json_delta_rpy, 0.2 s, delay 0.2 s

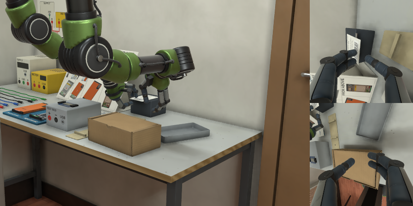R 505 -88 154, 25 41 -88, 7 -91 -41, 30, tips 0 -24 145, 12 23 147, -12 23 147. L 717 216 83, 87 4 -50, -49 -2 -87, 18, tips 0 17 143, 12 -19 145, -12 -19 145. Base. Camera -532 -1018 494, 73 64 -24, 67 -74 3

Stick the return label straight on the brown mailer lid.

{"left": {"position": {"x": 7.8, "y": 0.2, "z": -0.3}, "grip": 0.09, "thumb": {"thumb_x": 0.0, "thumb_y": 1.1, "thumb_z": 0.8}, "index": {"index_x": 0.0, "index_y": -1.2, "index_z": 0.8}}}
